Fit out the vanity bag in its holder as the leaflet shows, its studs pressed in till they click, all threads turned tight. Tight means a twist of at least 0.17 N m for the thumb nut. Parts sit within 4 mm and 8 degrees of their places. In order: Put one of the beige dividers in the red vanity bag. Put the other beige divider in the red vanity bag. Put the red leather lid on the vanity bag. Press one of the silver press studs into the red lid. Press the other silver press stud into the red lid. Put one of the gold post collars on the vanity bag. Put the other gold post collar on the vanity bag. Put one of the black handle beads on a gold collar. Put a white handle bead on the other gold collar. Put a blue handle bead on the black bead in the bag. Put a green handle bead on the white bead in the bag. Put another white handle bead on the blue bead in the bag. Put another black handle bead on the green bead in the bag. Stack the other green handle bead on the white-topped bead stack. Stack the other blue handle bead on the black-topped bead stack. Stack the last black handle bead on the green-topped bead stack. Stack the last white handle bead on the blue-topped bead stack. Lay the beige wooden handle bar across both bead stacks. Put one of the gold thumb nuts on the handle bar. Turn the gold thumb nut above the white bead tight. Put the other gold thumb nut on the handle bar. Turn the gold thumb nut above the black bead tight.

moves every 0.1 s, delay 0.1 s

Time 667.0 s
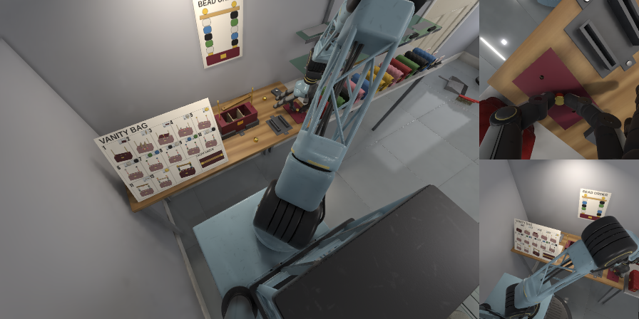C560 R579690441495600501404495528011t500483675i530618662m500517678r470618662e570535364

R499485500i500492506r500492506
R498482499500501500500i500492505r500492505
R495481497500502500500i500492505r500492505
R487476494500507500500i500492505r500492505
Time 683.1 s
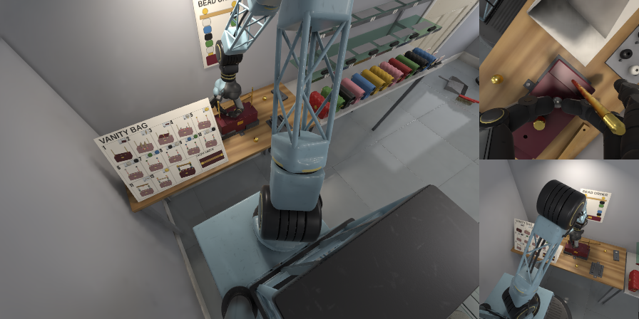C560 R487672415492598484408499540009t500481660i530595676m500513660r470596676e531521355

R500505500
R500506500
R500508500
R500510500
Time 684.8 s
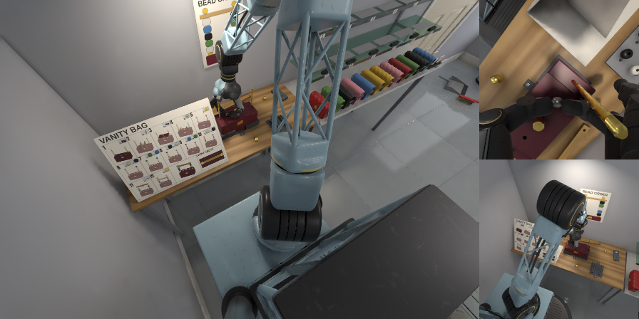C560 R486672415492599484408499540012t500479657i530595676m500514658r470596676e531521355

Rt500494501i500517491m500508501r500516491
R501497500t500496501i500517490m500508501r500521487
R501492500i500516489r500518487
R500486501500499500500i500515489m500503501r500510492e504496494
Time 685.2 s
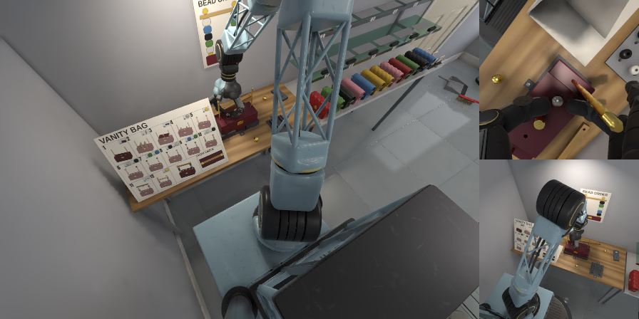C560 R487671414492598484408499540024t500475657i530612666m500522659r470617664e531520354

R500485505501497500500r500505496
R502488512501495500500i500507494r500507494
R504492523502490500500r500509492
R507496533503485500500i500502498r500505496
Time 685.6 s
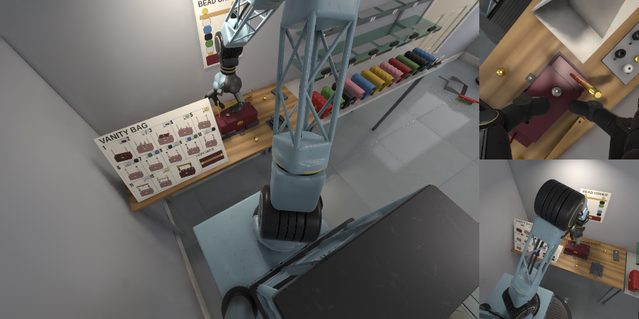C560 R487666418493599485406499534026t500474657i530623658m500523660r470621661e532519353

R512501540504482501500r500503497
R517504542504481501500
R528506541505482501500
R537507538506483502500
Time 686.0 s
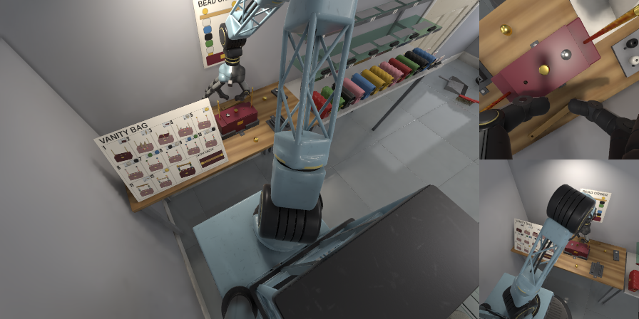C560 R495666437496599490400496505026t500474657i530625657m500523660r470624657e538526362

R546508536507485502500
R551508537507487502500
R552509538507487501500
R552510537508487501500
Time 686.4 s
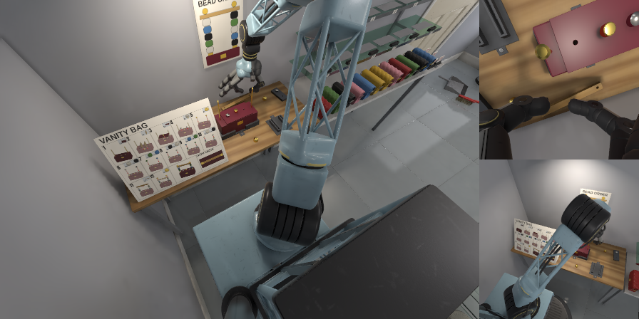C560 R515670453494600498402494484026t500474657i530625657m500523660r470625657e550531367

R551511536508488501500
R551511536508488500500
R552512537508488500500
R551513536508488500500
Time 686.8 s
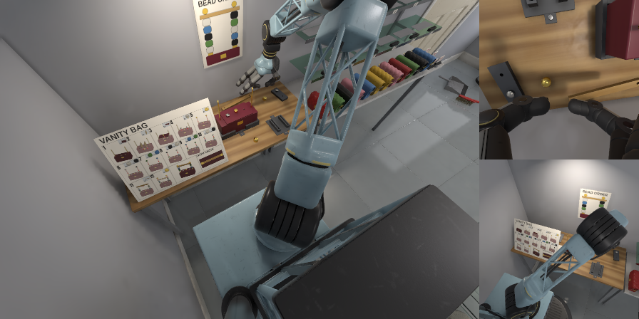C560 R534674466493600506406495468026t500474657i530625657m500523660r470625657e560537370

R546514533507490500500
R538516528506491499500e528524509
R527516519505494499500e521520508
R517516512503496500500e512515506
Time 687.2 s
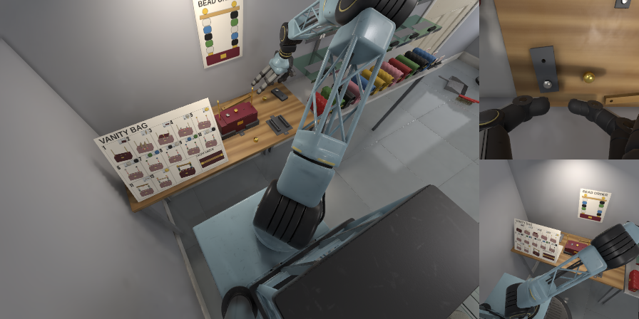C560 R554681480492599514412499453026t500474657i530625657m500523660r470625657e575550375

R507515506502498500500e505510506
R502515502
R501509500
hold
